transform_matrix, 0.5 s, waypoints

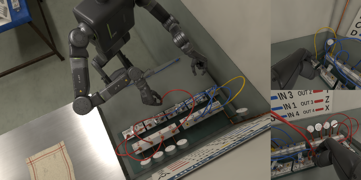R 494 -152 195, 56 42 -72, 60 -80 0, 1, tips 15 36 124, 16 59 126, 7 45 63, -10 43 56, -22 41 51. L 565 116 216, 48 -50 -72, -77 -64 -7, 13, tips 15 -27 124, 15 -67 125, 6 -43 74, -10 -40 66, -21 -39 60. Base. Camera 613 -419 1076, -29 24 -93, 76 65 -7
right matrix: 0.575 0.600 0.556 0.494 0.433 -0.800 0.416 -0.152 0.694 0.002 -0.720 0.195; gripper: 0.001; thumb: 0.015 0.036 0.124; index: 0.016 0.059 0.126; middle: 0.007 0.045 0.063; ring: -0.010 0.043 0.056; little: -0.022 0.041 0.051
left matrix: 0.424 -0.766 0.484 0.565 -0.582 -0.640 -0.502 0.116 0.694 -0.069 -0.717 0.216; gripper: 0.013; thumb: 0.015 -0.027 0.124; index: 0.015 -0.067 0.125; middle: 0.006 -0.043 0.074; ring: -0.010 -0.040 0.066; little: -0.021 -0.039 0.060
base: 0.000 0.000 0.000

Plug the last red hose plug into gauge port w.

right matrix: 0.575 0.600 0.556 0.494 0.432 -0.800 0.417 -0.151 0.694 0.001 -0.719 0.195; thumb: 0.018 0.053 0.118; index: 0.019 0.042 0.119; ring: -0.010 0.042 0.056; little: -0.021 0.041 0.051
left matrix: 0.424 -0.766 0.484 0.565 -0.582 -0.640 -0.502 0.116 0.693 -0.069 -0.717 0.215; gripper: 0.012; thumb: 0.015 -0.028 0.124; middle: 0.006 -0.044 0.074; little: -0.021 -0.039 0.059
